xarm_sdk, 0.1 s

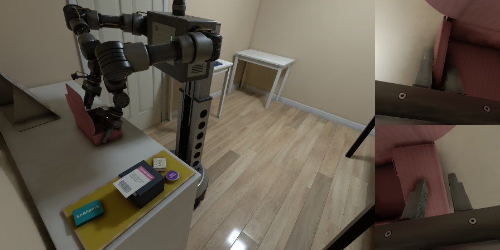R 511 -116 903, 42 7 -91, 17 -99 0, 32. L 502 93 825, 53 8 -84, 15 -99 0, 14. Base. Camera 639 868 1407, -53 -64 -55, -80 59 9
right.set_servo_cartesian([510.7, -116.4, 903.4, -179.9, -24.9, 9.5])
right.set_gripper_position(248)
left.set_servo_cartesian([502.3, 93.4, 825.1, -180.0, -32.7, 8.8])
left.set_gripper_position(105)
base.move(0.0, 0.0, 0.0)

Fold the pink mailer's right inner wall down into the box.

right.set_servo_cartesian([515.6, -111.3, 873.8, -180.1, -26.7, 9.5])
left.set_servo_cartesian([503.3, 93.0, 823.7, -180.0, -33.1, 8.9])
left.set_gripper_position(104)
